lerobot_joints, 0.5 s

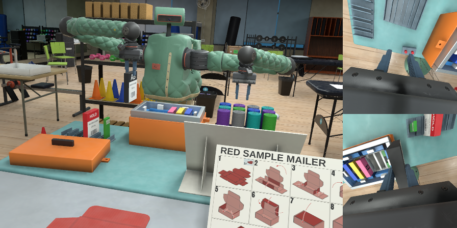R joints 111 25 -96 103 109 -89 72, 699 48 358, 0 -1 -100, 9 -100 1, 28. L joints 86 91 -75 117 95 -99 34, 561 601 272, 0 0 -100, 13 -99 0, 40. Torso joints 579. Camera 2077 763 586, -91 -32 -27, -34 94 5
{"right_j1.pos": 111.0, "right_j2.pos": 24.8, "right_j3.pos": -95.9, "right_j4.pos": 103.2, "right_j5.pos": 108.8, "right_j6.pos": -88.8, "right_j7.pos": 72.3, "right_grip.pos": 25, "left_j1.pos": 86.2, "left_j2.pos": 91.2, "left_j3.pos": -75.4, "left_j4.pos": 117.5, "left_j5.pos": 94.5, "left_j6.pos": -99.1, "left_j7.pos": 34.2, "left_grip.pos": 37, "t1.pos": 578.9}

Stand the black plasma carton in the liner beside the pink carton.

{"right_j1.pos": 111.3, "right_j2.pos": 13.9, "right_j3.pos": -94.5, "right_j4.pos": 100.2, "right_j5.pos": 110.1, "right_j6.pos": -87.0, "right_j7.pos": 78.3, "right_grip.pos": 0, "left_j1.pos": 86.2, "left_j2.pos": 91.2, "left_j3.pos": -75.3, "left_j4.pos": 117.6, "left_j5.pos": 94.6, "left_j6.pos": -99.2, "left_j7.pos": 34.3, "left_grip.pos": 37, "t1.pos": 578.0}
